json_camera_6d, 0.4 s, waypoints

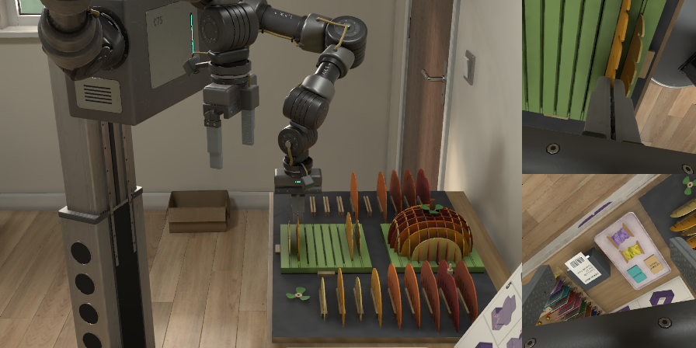R -48 -42 1238, 2 92 39, 42 -36 84, 110. L 90 104 1765, 2 90 43, -100 1 3, 1. Base. Camera 888, -2 -92 -39
{"right": {"position": [-0.048, -0.042, 1.238], "rotation": [-0.909, -0.147, 0.389, 0.416, -0.357, 0.837], "gripper": 0.110}, "left": {"position": [0.090, 0.104, 1.765], "rotation": [-0.019, 0.428, -0.904, -1.000, 0.011, 0.027], "gripper": 0.001}, "base": [0.000, 0.000, 0.000]}

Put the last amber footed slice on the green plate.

{"right": {"position": [-0.047, -0.041, 1.237], "rotation": [-0.909, -0.148, 0.389, 0.416, -0.357, 0.836], "gripper": 0.110}, "left": {"position": [0.090, 0.109, 1.766], "rotation": [-0.019, 0.430, -0.903, -1.000, 0.010, 0.026], "gripper": 0.000}, "base": [0.000, 0.000, 0.000]}
